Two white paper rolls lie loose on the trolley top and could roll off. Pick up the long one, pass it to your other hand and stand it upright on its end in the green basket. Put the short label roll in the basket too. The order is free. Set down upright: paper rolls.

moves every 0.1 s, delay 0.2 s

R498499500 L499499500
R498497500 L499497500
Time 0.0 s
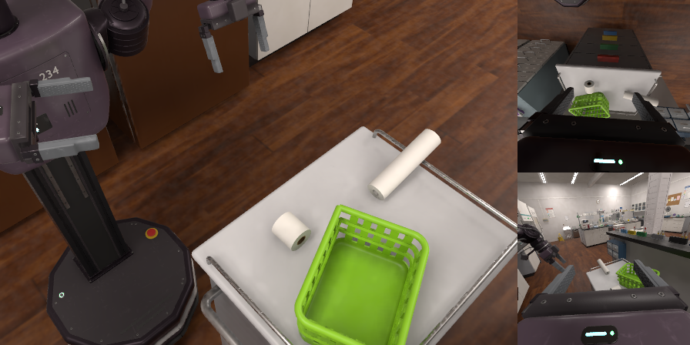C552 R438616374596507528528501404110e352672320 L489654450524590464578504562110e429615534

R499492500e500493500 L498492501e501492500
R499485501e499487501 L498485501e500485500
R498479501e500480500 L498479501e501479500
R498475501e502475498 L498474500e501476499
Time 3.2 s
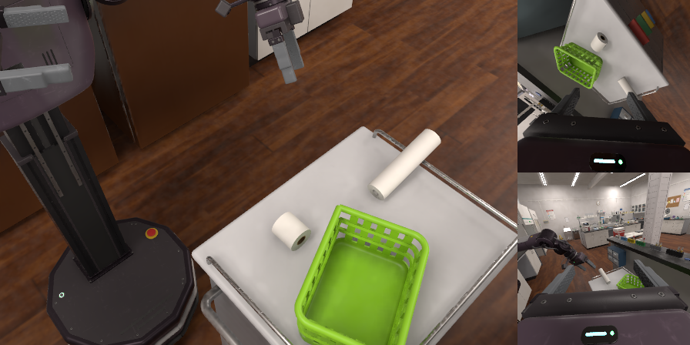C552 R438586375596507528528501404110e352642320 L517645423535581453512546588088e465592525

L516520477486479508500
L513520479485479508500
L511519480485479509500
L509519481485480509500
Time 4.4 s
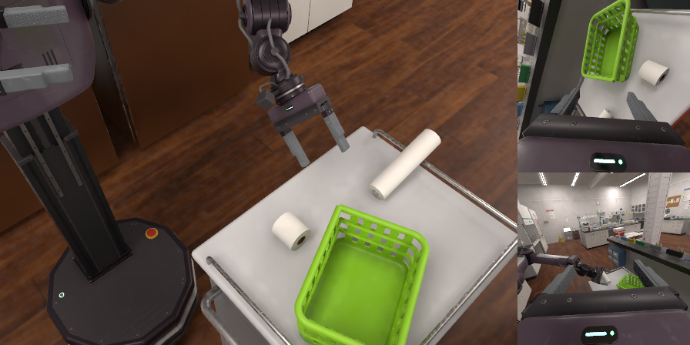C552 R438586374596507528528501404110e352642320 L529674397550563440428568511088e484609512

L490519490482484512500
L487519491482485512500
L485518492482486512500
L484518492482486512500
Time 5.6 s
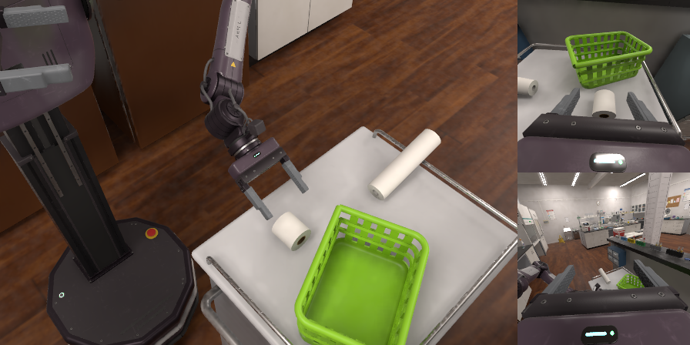C552 R438586374596507528528501404110e352642320 L511697388560543432425500434088e486633504

hold
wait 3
L498498500
hold
hold
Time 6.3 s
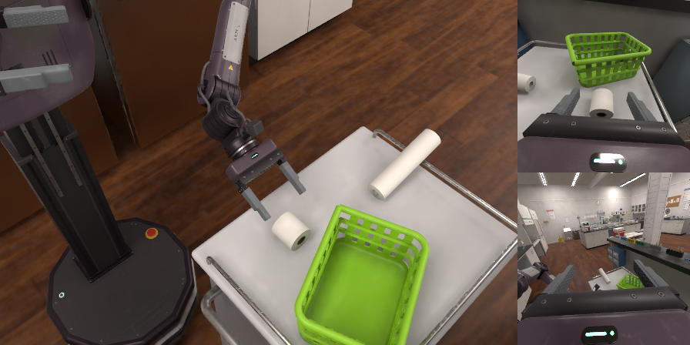C552 R438586374596507528528501404110e352642320 L511697388560543432425499434088e486634504

L500506499
L501514498
L502522496500500499500
L503528494e500520486
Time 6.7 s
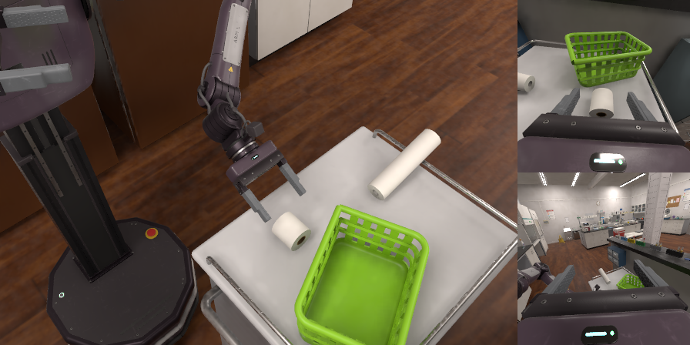C552 R438586374596507528528501404110e352642320 L511700387560543432425499434088e486636503

L504529493
L504524494
L502519497
L500513498
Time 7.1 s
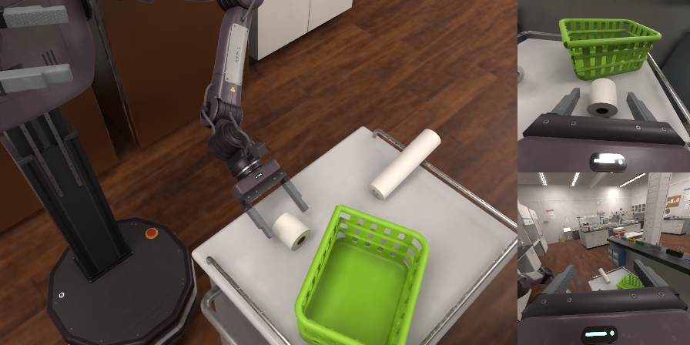C552 R438586374596507528528501404110e352642320 L514713384560542432425500434088e485644497

L499507499
L500503500
hold
hold
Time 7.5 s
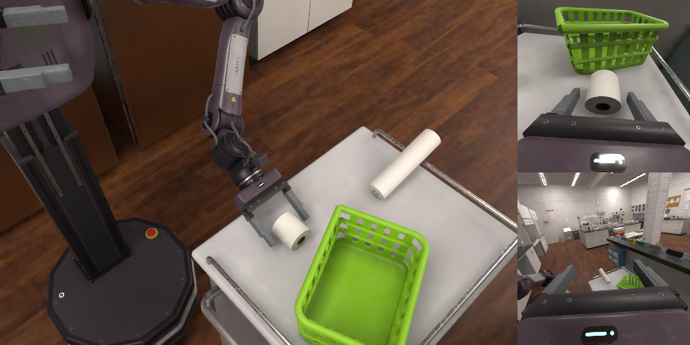C552 R438586374596507528528501404110e352642320 L514716384560542432425500434088e485647496

L499499500500500499460
L499499500500500499460
L498499500500500500460
hold
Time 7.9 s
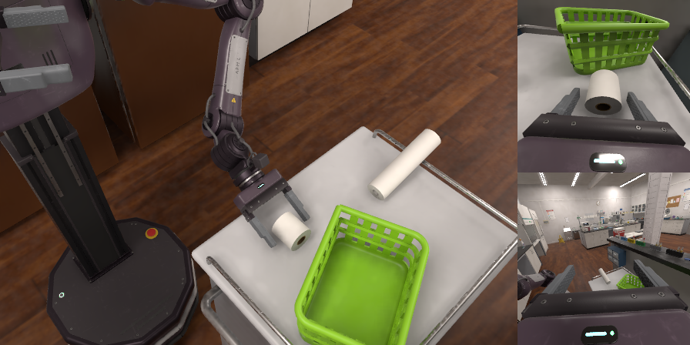C552 R438586374596507528528501404110e352642320 L514716384561542432425501434088e485647495

L499499501500500500460
L499499501500500500460
L499499500500500500490
L499499500500500500490
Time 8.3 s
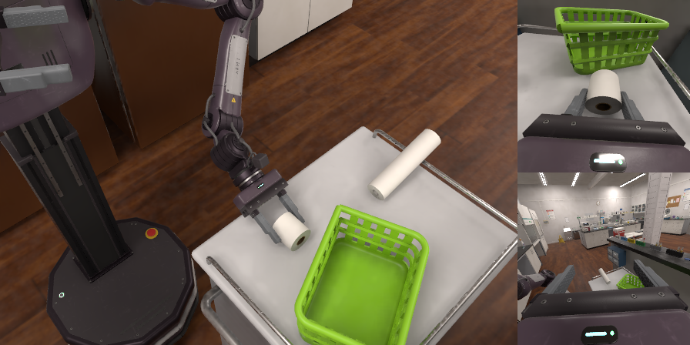C552 R438586374596507528528501404110e352642320 L514716384560542432425500434059e485647495

L499499500500500500490
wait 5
L499496501
L499491501
L499481500501501499500
L499472499502502498500
L500466498506503496500
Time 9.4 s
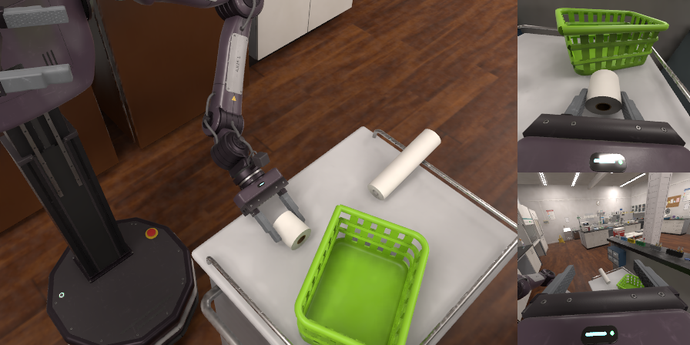C552 R438586374596507528528501404110e352642320 L514714384560542432425500434059e485645497

L501464497511506493500
L503465496515509490500
L504468495518510488500
L504470494519511487500
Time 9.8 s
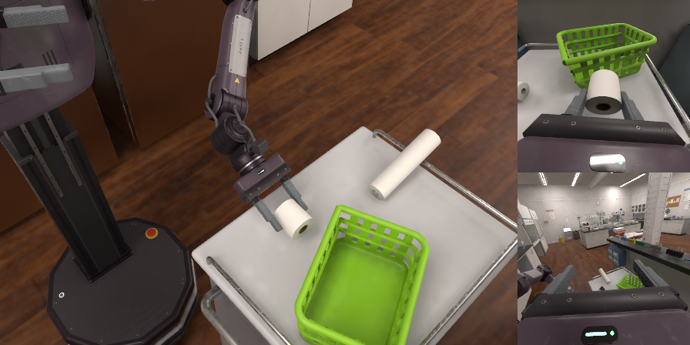C552 R438586374596507528528501404110e352642320 L515698382559547434420519443059e488635500

L504471494520512487500
L505474494520513488500
L506476493519513488500
L506477492519514489500
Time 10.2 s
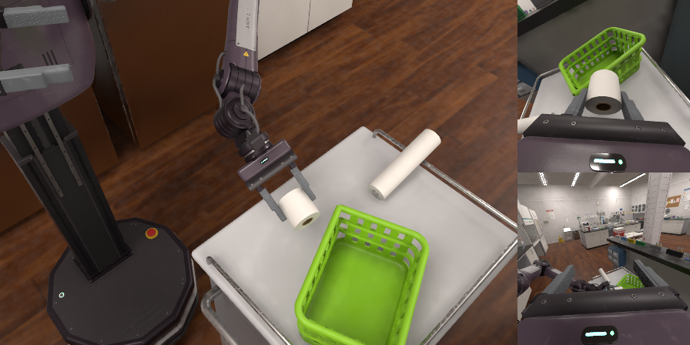C552 R438586374596507528528501404110e352642320 L518687380557554438419546464059e490628500

L506479492520514489500
L507482493519514489500e509501478
L507484492519515490500e510500476
L507485491519516490500
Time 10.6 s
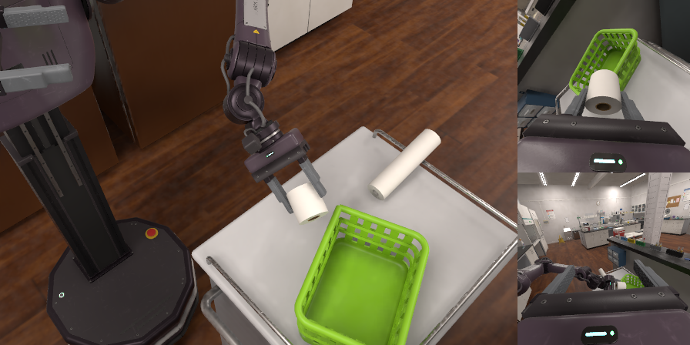C552 R438586374596507528528501404110e352641320 L521677376554561443424565498059e493628493

L507487490518516490500
L508488490518516491500
L509490490518516491500
L509492489518517491500
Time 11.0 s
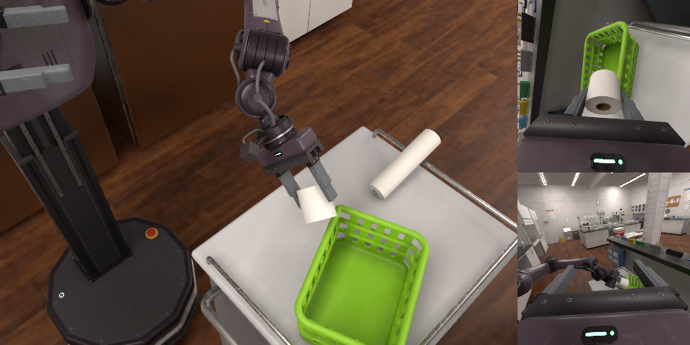C552 R438586374596507528528501404110e352642320 L525671372551569449439571535059e497628482

L509494488517518491500
L510495487516518492500
L511497488516518492500
L511499487516518493500
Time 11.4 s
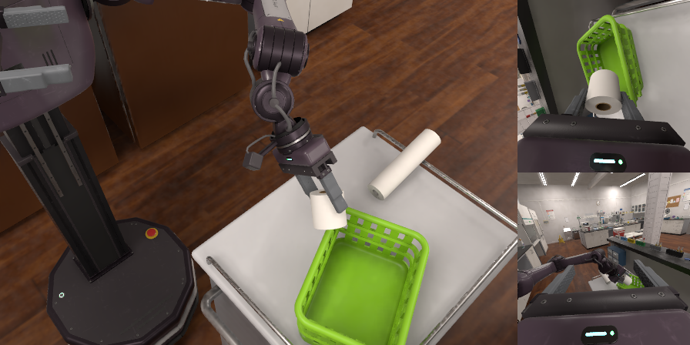C552 R438586374596507528528501404110e352641320 L531669366547576456466562571059e500627471

L511501487516519493500
L511502486516520493500
L512504486516520494500
L512506485515520494500
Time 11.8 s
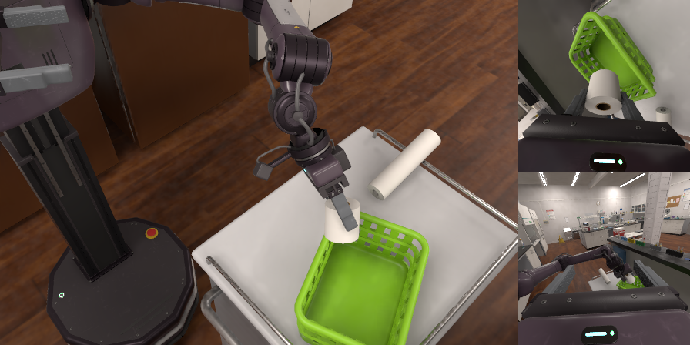C552 R438586374596507528528501404110e352641320 L536669361544581462492546588059e500624459

L513508485515520494500
L513510485515521495500
L514511484514521496500
L514513484513521496500
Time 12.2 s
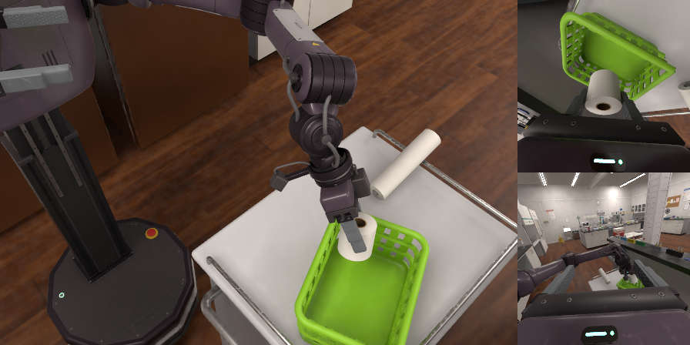C552 R438586374596507528528501404110e352641320 L542673354539587469524523594059e499620446

L512512485512519497500
L509509489509514497500
L505505494506509498500
L501502499503505499500
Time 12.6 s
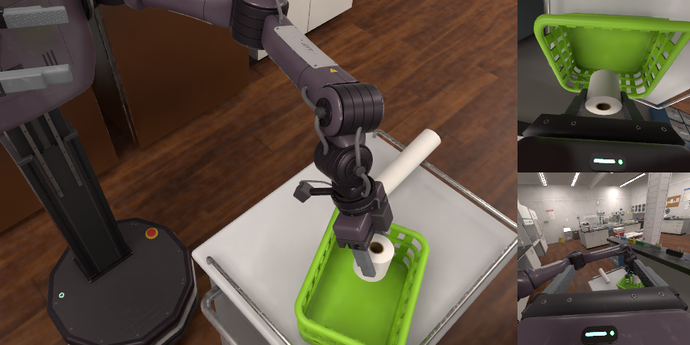C552 R438586374596507528528501404110e352641320 L548679346535591476552503586059e494617431

hold
hold
L499499502
hold
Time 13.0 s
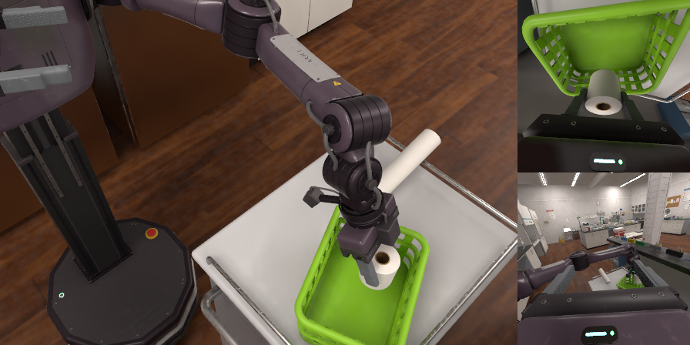C552 R438586374596507528528501404110e352641320 L550680345535591477557499582059e493616428

L498500501
L498505501
L499513502
L499524502
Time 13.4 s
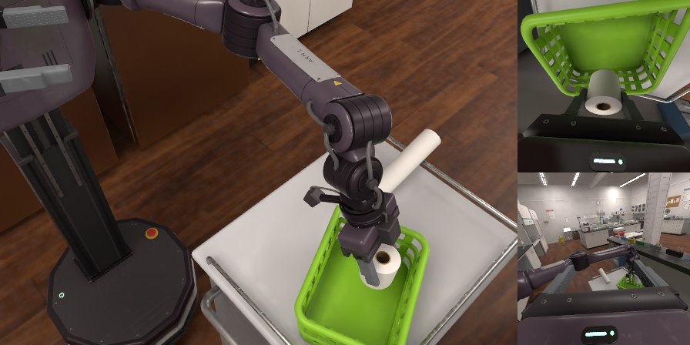C552 R438586374596507528528501404110e352641320 L550682345535591477557499582059e493616428

L499534502499500500500
L499540502
L499540502
L498533502
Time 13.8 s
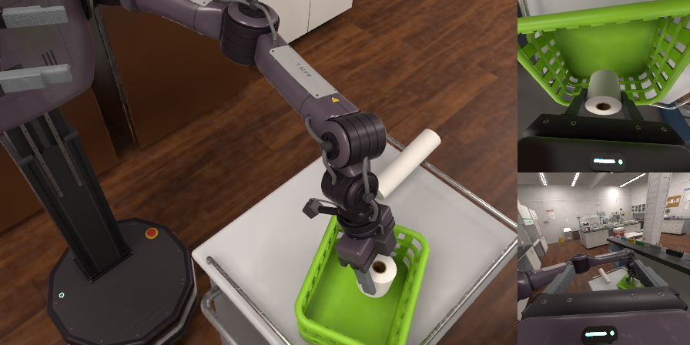C552 R438586374596507528528501404110e352641320 L550694345534591477557500582059e491623427

L498527502
L498520502
L498514502
L498509502
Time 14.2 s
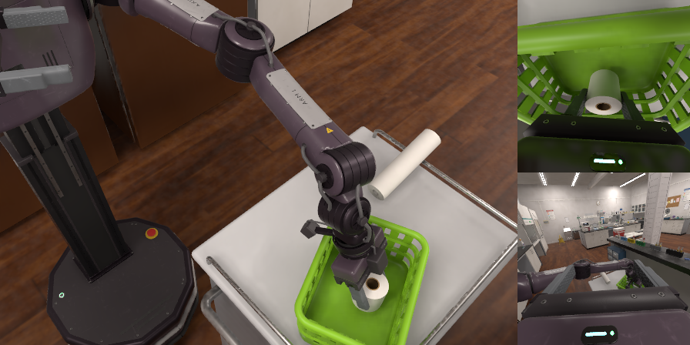C552 R438586374596507528528501404110e352641320 L551709345534591476557500582059e488629425

L498506502
L497504502
L497501502
hold
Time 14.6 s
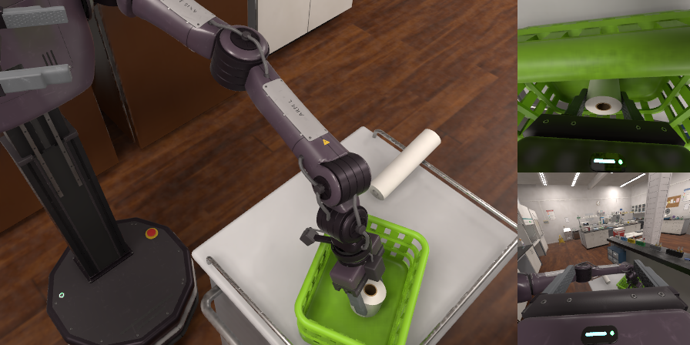C552 R438586374596507528528501404110e352641320 L550714345535591476557500582059e487631423

L498500502500500500518
hold
hold
hold
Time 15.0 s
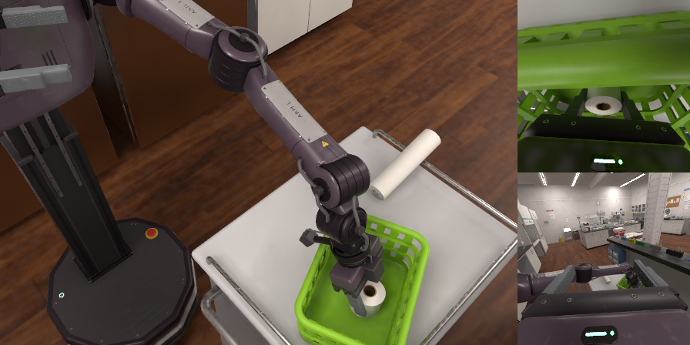C552 R438586374596507528528501404110e352641320 L550714345535591476557500582059e486630422

hold
hold
hold
hold
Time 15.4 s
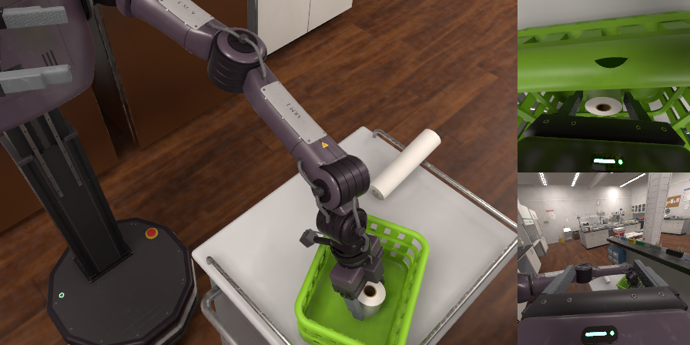C552 R438586374596507528528501404110e352641320 L551714345534591476557500582077e486631422

hold
L497495503
L498489503
L498478502
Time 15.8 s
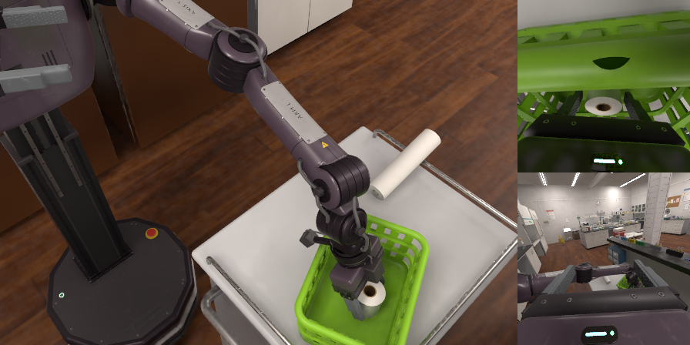C552 R438586374596507528528501404110e352641320 L550714345535591476557500582077e487630423

L497468501
L498459502
L498454503500499501500
L500454508499497501500
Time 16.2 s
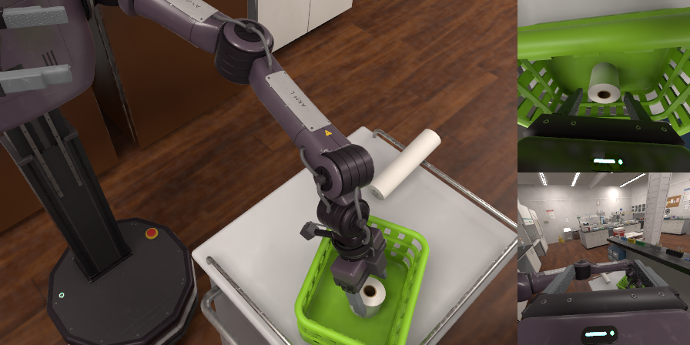C552 R438586374596507528528501404110e352641320 L550703345535591476557500582077e491625427

L503459516498494501500
L507468528497490502500
L510476538496486503500
L512483544495484504500
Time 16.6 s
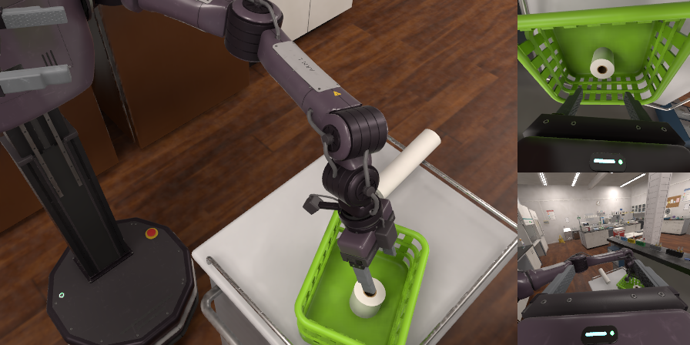C552 R438586374596507528528501404110e352641320 L552683352535591477549503587077e496619436

L513487547494482504500
L513491548494481504500
L513494549495481504500
L513497549494481504500
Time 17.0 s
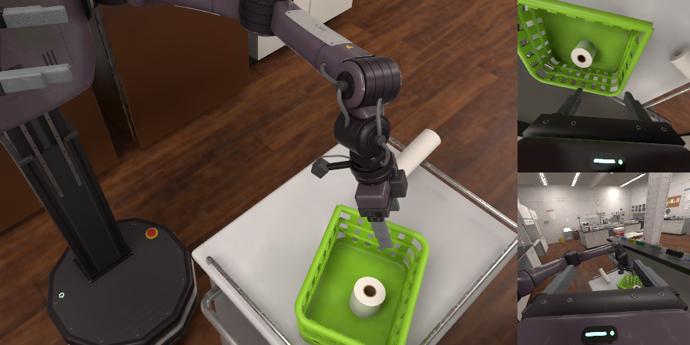C552 R438586375596507528528501404110e352641320 L558677369536591478527512596077e501619453

L513500548494482503500
L513504548494482503500
L513507548494481503500
L513510547494481503500
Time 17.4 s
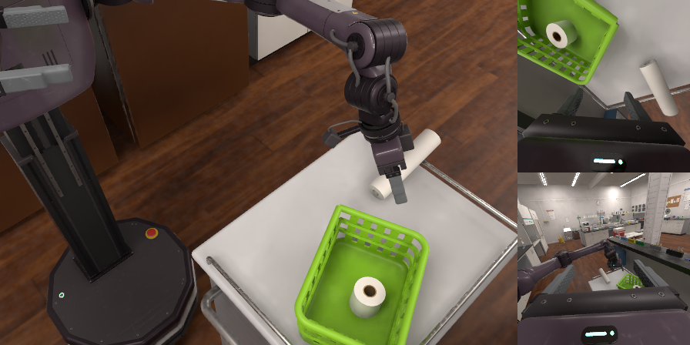C552 R438586374596507528528501404110e352641320 L565677393537591481494523597077e501620470

L512513546494482503500e495499528
L512516545494483503500
L512517544494483502500
L511519541495484502500
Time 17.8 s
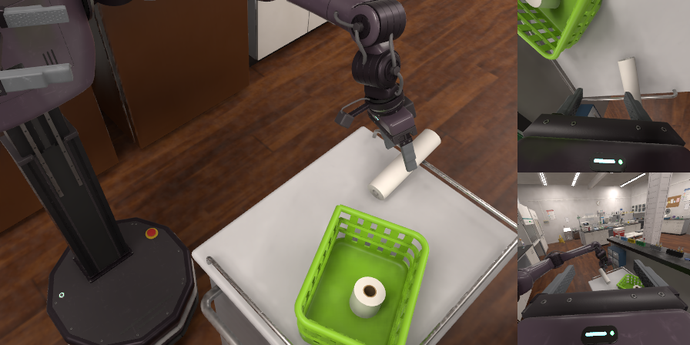C552 R438586375596507528528501404110e352642320 L571683412538591483469530590077e498621484

L509518537495486502500
L506514527496489501500
L504508517498493500500
L501503507499497500500
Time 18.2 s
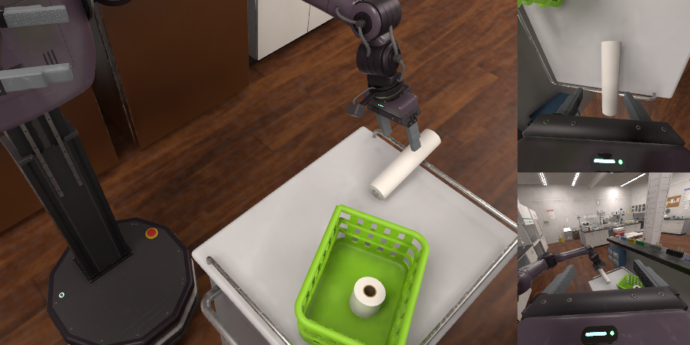C552 R438586375596507528528501404110e352642320 L576691429539591484448536578077e495621492

hold
hold
hold
hold
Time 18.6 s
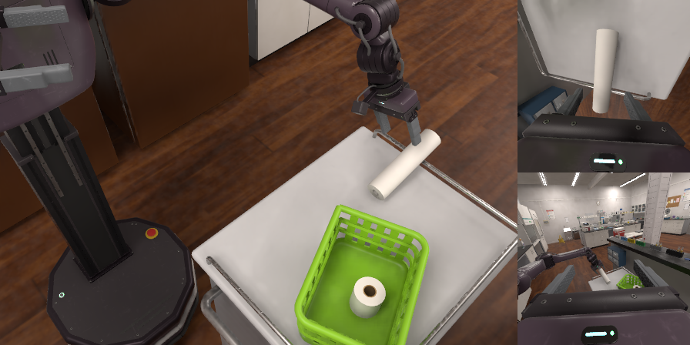C552 R438586374596507528528501404110e352642320 L577693432539591485445537575077e495621493

hold
L501505499
L504513498
L508522496
L511528494
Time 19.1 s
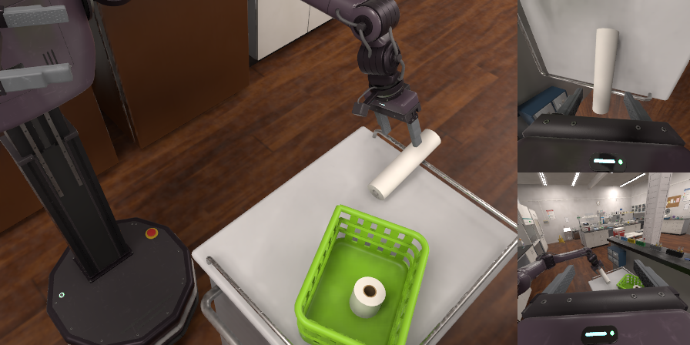C552 R438586375596507528528501404110e352642320 L578696432539591485445537575077e495623491

L510529495
L509524496
L506516497
L503511498
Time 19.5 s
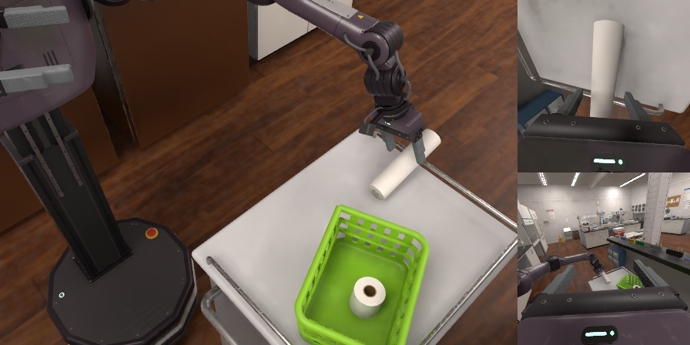C552 R439586374596507528528501404110e352642320 L584708429539591485445536575077e497628483

L501507499
L500503499
hold
hold
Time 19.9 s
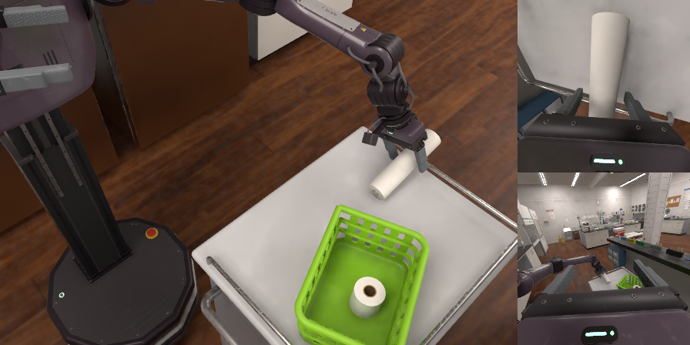C552 R438586375596507528528501404110e352641320 L585712428539591485445536575077e498630480

L498499500500501500460
L498499500500500500460
L498498500500500500460
hold
hold
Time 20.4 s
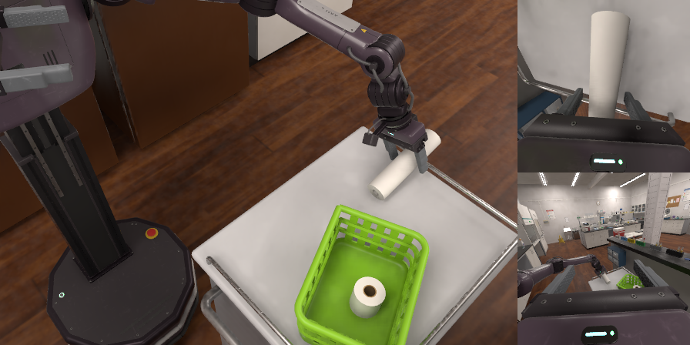C552 R438586374596507528528501404110e352642320 L585712428539591484445536575071e498630479

L498499501500500500460
L498499501500500500460
L498499501500500500490
L498499501500500500490
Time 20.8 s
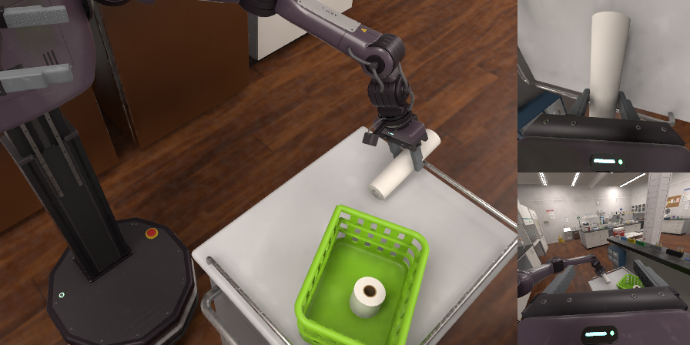C552 R438586374596507528528501404110e352642320 L585712428539591484445536575050e498630480

L498499501500500500490
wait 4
R501500499500500500469e497501500 L498495501
R505502497500500501500e494499499 L498490500
R510504495501500502500e493498498 L498478498499499500500
R514506492501500502500e498500500 L495467496497499501500
R519508489501501503500 L488459491492498503500
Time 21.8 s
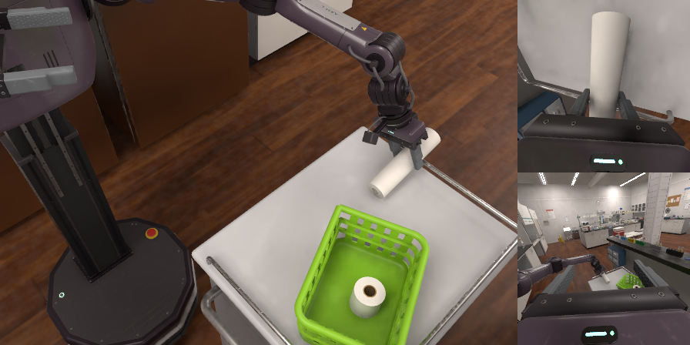C552 R441587374596508528528502404110e350640319 L585710429539591485445536575050e498628481

R524509488502501504500 L482455484486496506500
R527511488502500504500 L476455478482495509500
R528512488502501504500 L471456473479494512500
R528512487502501505500 L467458470478494514500
